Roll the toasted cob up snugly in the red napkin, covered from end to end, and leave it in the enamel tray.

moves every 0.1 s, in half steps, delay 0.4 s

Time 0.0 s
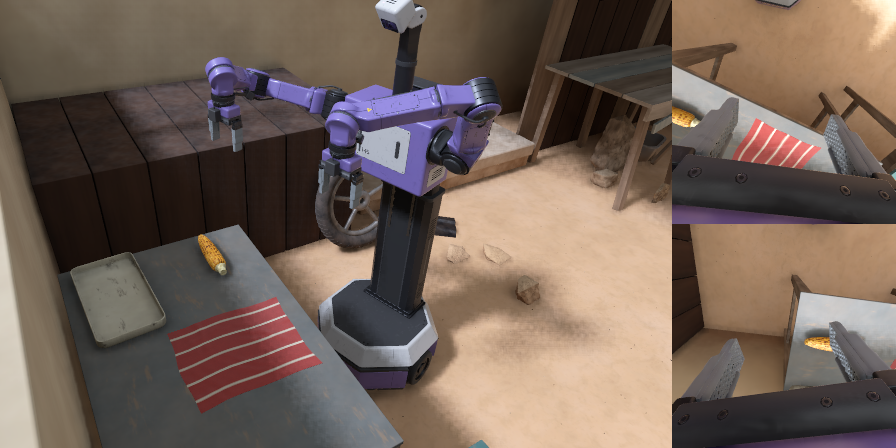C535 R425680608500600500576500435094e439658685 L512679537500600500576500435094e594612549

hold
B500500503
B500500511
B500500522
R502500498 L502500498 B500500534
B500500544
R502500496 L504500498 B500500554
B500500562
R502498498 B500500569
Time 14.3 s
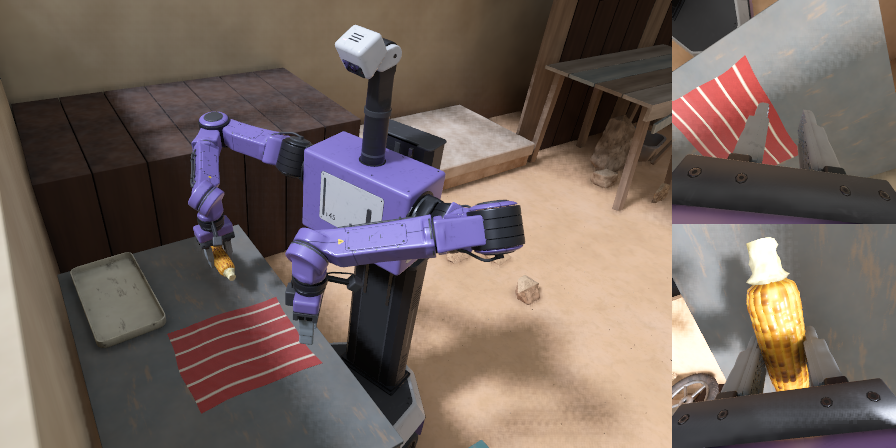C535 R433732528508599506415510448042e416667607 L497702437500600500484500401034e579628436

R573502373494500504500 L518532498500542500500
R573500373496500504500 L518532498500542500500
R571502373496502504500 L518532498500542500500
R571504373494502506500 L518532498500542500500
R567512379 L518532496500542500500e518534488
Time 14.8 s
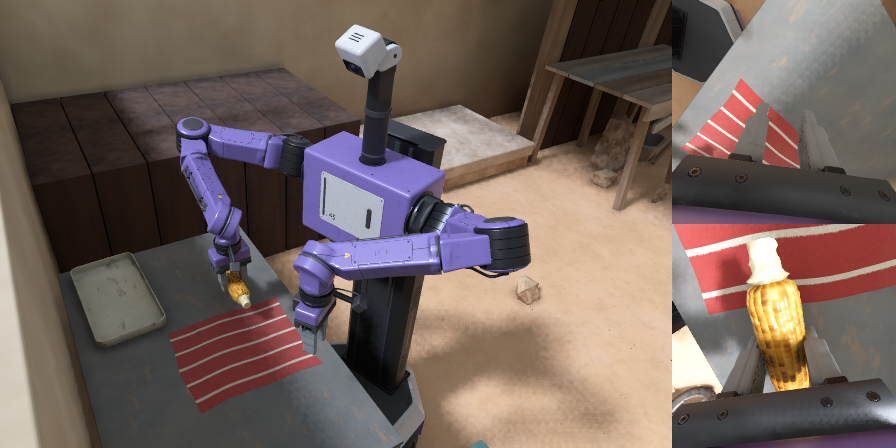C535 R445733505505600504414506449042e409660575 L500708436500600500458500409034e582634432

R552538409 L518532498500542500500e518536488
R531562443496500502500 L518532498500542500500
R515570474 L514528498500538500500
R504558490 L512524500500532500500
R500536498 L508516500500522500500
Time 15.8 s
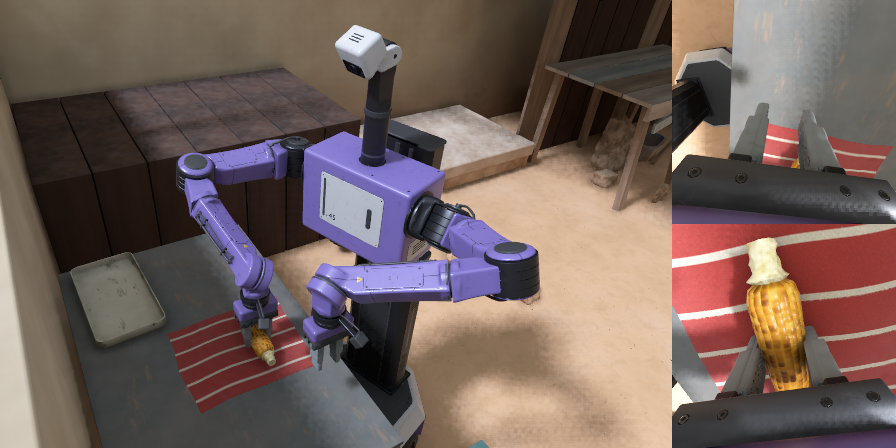C535 R464745470500600500414500450042e419667537 L507721435500600500415500448034e588645428

R500494500 L498500502
R500470500 L492510518
R502446506 L483522536
R505432530500498500500 L471538559
R513436562 L462548577e434504491
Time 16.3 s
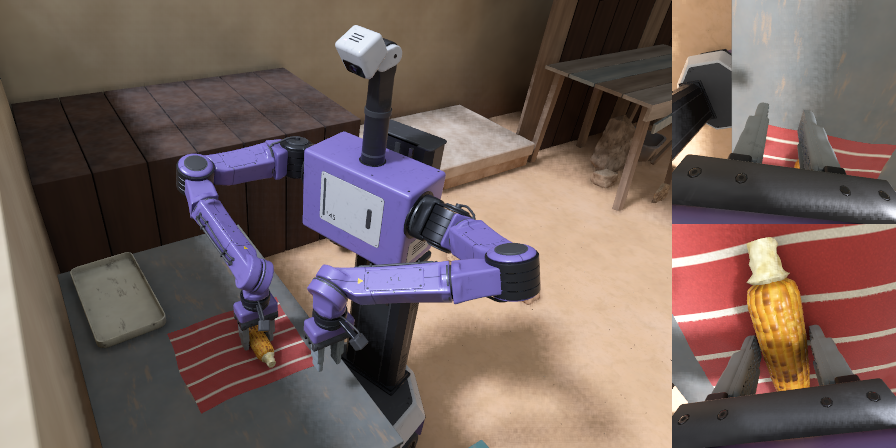C535 R464746470500600500414500450064e419667537 L507721435500600500414500449034e588645428

R518462594 L458556587e420504492
R524490615 L456558593e412508496
R527514625502500500500 L456562591e406510500
R527528623502500500470 L458566587e406516504
R522546598 L464568571e416522504
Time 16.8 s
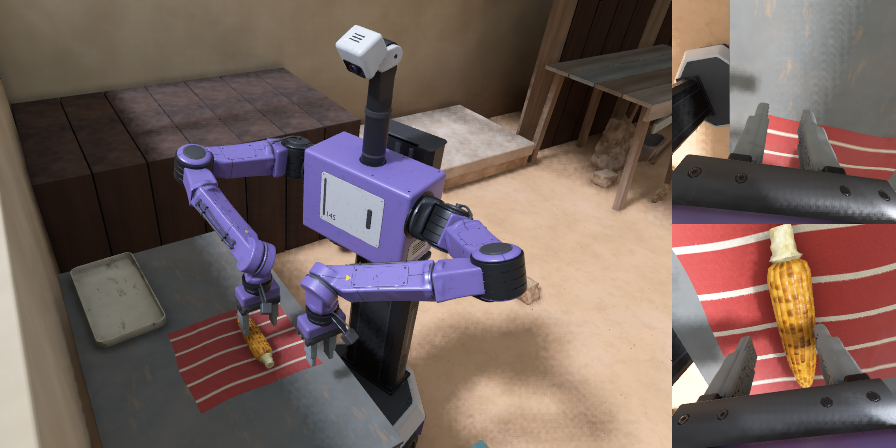C535 R466735476500600499414500449064e417662540 L502727445501600500414500449034e581645427

R517560570 L471566553e430528505
R509562538 L481556532
R504554518 L490546516
R502534506 L496530506
hold
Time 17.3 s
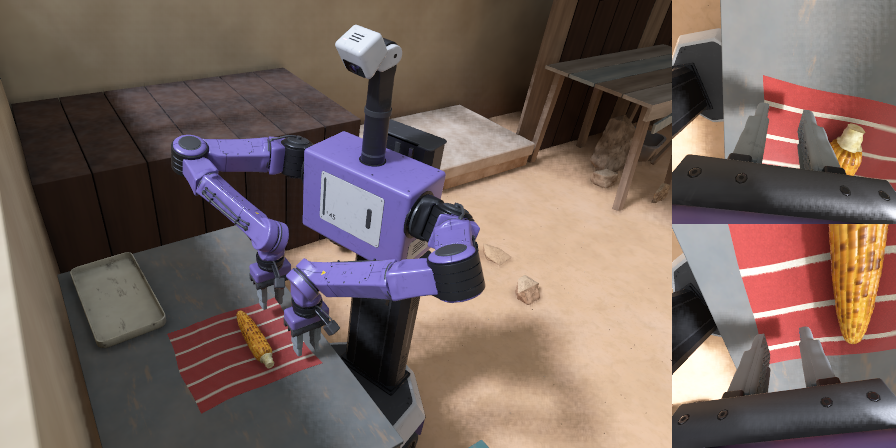C535 R470739498500600499414499449034e412662553 L494740462501600500414501449034e562647427

hold
R500502500
hold
hold
hold
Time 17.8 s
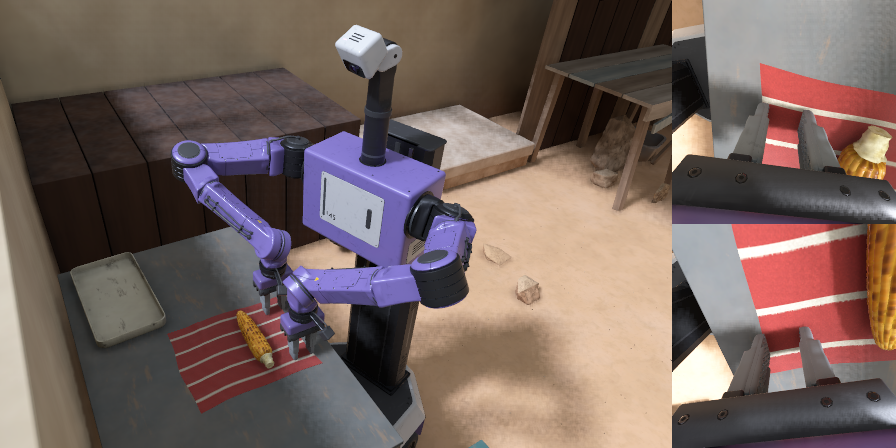C535 R471748502500600500414500449034e411666554 L492748464500600500414500449034e555651428

R500502500
L500504500
R500504500
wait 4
R498504498
R496504496 L496504498
R492504496500500500490 L492504496500500500490
R490504494 L490504494500500500490
R488504494500500500490 L490504494500500500490
R488504494500500500490 L490504494500500500490
R488504494500500500493 L488504494500500500490
R488504494 L488504492500500500494
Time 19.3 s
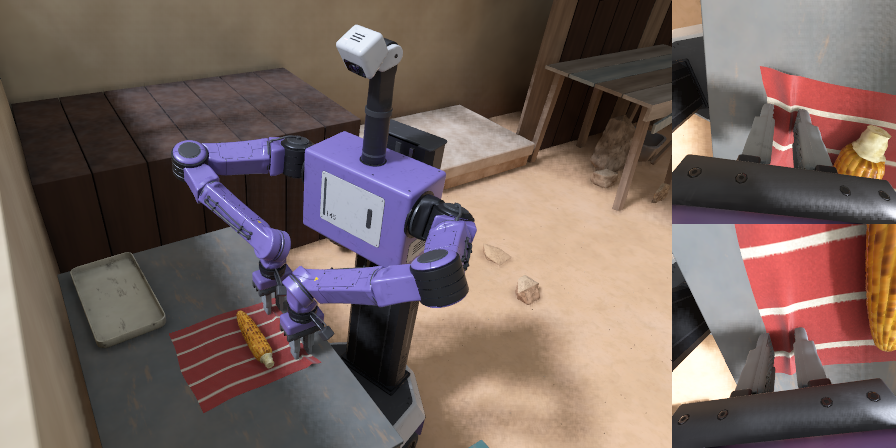C535 R471748501500600500414500449024e411667554 L492748464500600500414500449024e555651428

R488504494 L488504492500500500493
R488504494 L490504492
R490504494 L492504494
L494504494
hold
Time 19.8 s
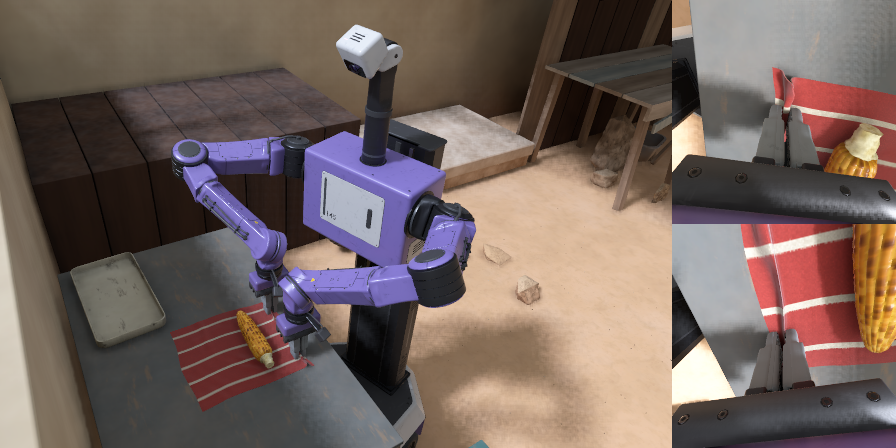C535 R469748500500600500414500449007e411666555 L490748463500600500414500449009e554652428

hold
hold
hold
R492482496 L494482496
R484460492500502500500 L486462492
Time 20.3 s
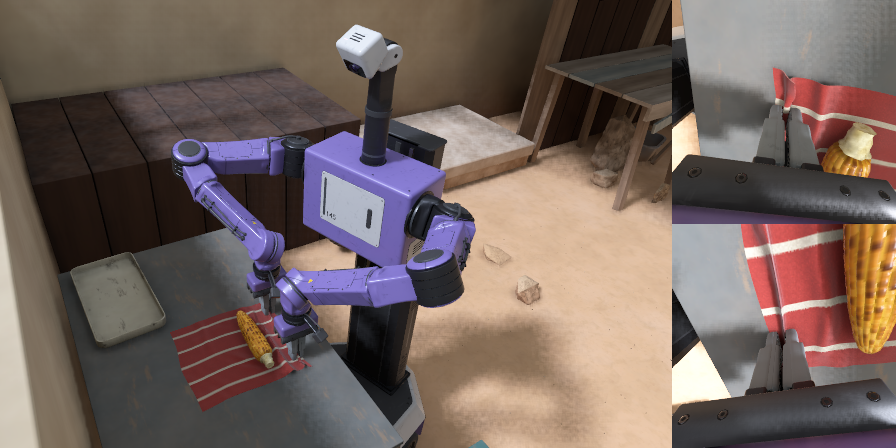C535 R468748499500600500414500449007e411666555 L489748463500600500414500449008e553652428

R474442483500502498495 L474442483500502500500
R466438479502502496500 L466436479502502498500
R453444473504500494500 L455442473504502494500e482488510
R443456467508500490500 L445456467506500488500e464502511
R435472461510500482500 L435472461510500480500
R433486459515500476500 L433486461515500476500
R435500461517500472500 L435500463517500474500
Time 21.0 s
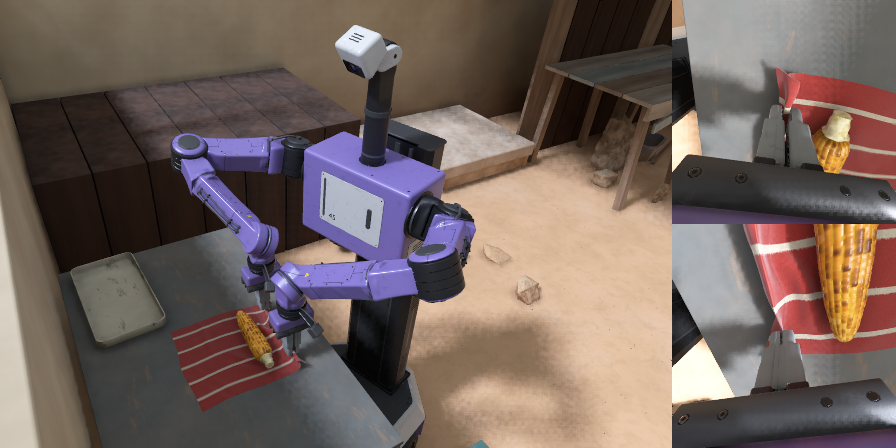C535 R464740497501600500414501449001e410662558 L485740460500600500414501449008e554648429

R441510465517500472500 L443512467517500474500
R451518471515500474500 L453520473515500476500
R461522475512500478500 L460522477512500480500
R468522481508500484500 L468520481508500486500
R474518485506500490521 L474516485506500490515
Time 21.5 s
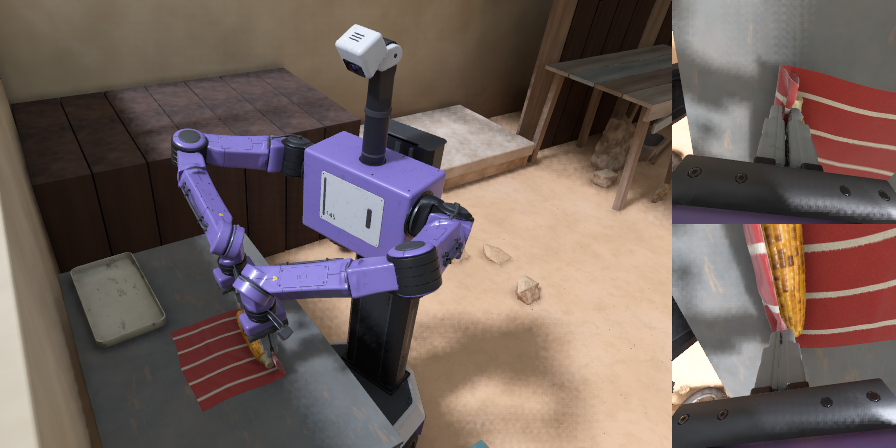C535 R453735491511599507414513450001e410661560 L474734454512599507414513450008e543651433

R478514486 L478514488
R480508488 L480508488
R478494486498500504500 L478494486496500504500
R478476486492502512500 L478476484492500512500
R490458490488506522500 L490460480488500520500e536466479
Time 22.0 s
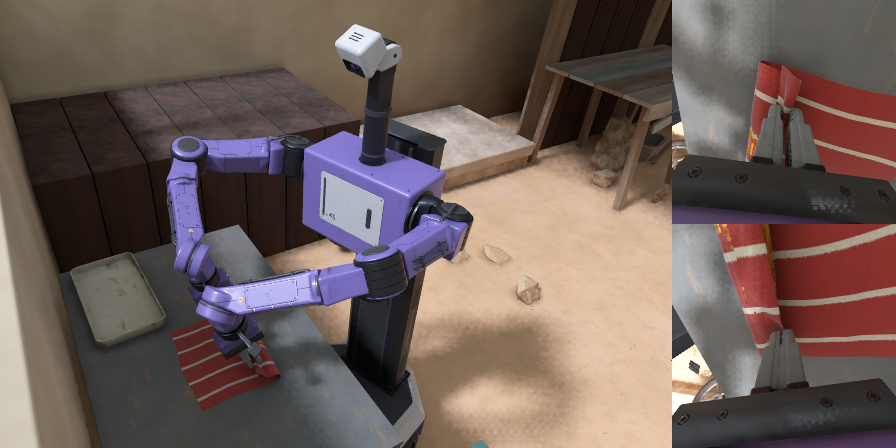C535 R443738485527595516418532452001e411664555 L465738448527595516418532452022e529659440

R506450494485514528500 L511450472483500526500e563452461
R528456495489534528500 L537448457485500526500
R546470491493556524528 L557450439488500522528
R556486489496572520500 L572456423490500518500
R560494487498580518500e504504480 L578462416492500516500e611472458
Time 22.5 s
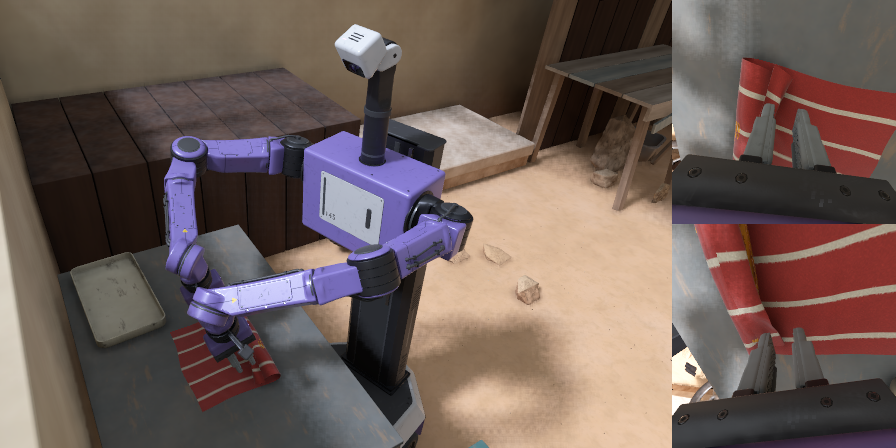C535 R439737482524596514416527452022e411663555 L461737445524596514417527452023e528659441

R562498489498582518500e509508472 L580464414492500516500e613482462
R564498487498582516500 L578466416492500514500e611490470
R564502487500582514500 L567470429492500512500
R562506485500584512500 L551476445494500508500
R560512485500584508500 L531486467
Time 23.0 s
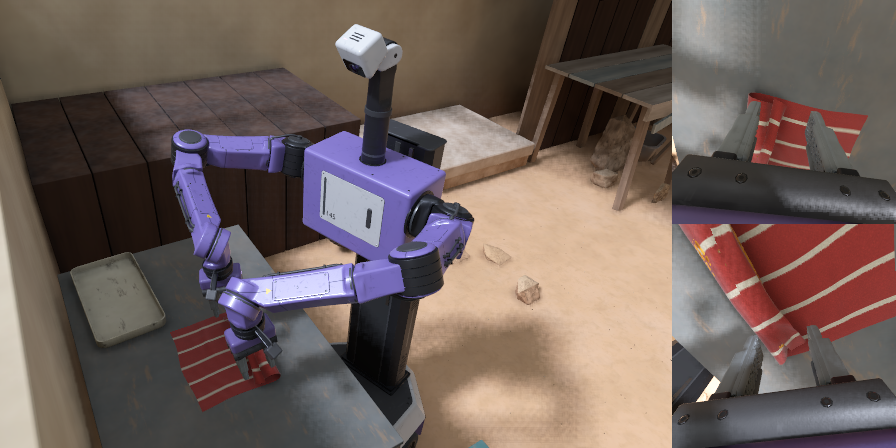C535 R446731481510599504403511480050e411659555 L470728435509599505414511450051e547650431

R558516483500584504500
R558518481500584500500
R556520481500582500500 L502500500500500500500
R550518483498570500500
R540514485498556500500
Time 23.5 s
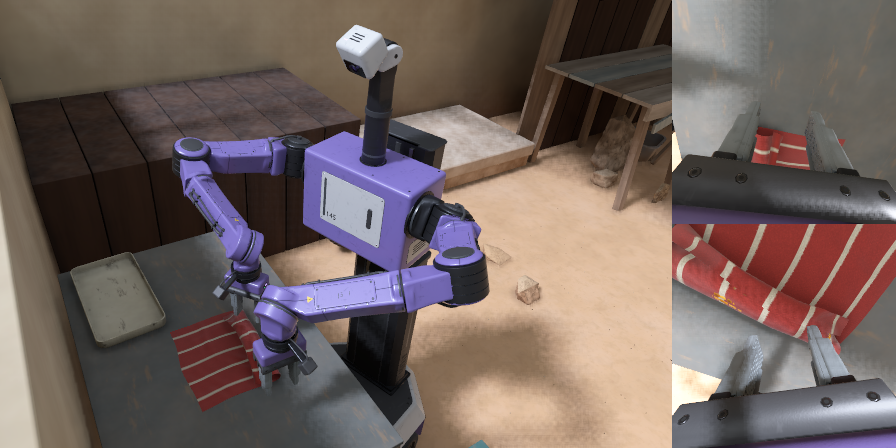C535 R459731478501600501407500537050e414661546 L483722420500600500414500450051e565648427

R526510491500534500500
hold
hold
hold
hold
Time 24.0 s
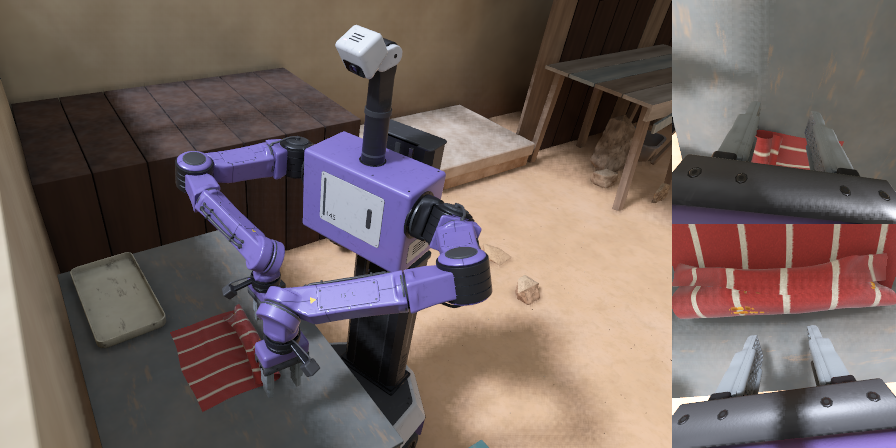C535 R470735474500600500440499580050e418666538 L484721419500600500414500450051e566648427

R494524498498500498500
R488548494
R484564494
R484562492
R482540492
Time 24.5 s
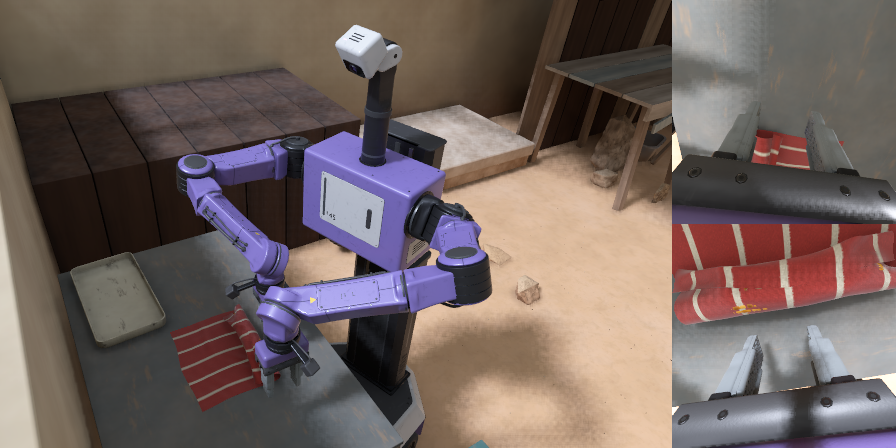C535 R472736473500600501449499586050e419667536 L484721419500600500414500450051e566648427

R480514488 L500500500
R470484481
R462466477
R455458473
R451462471
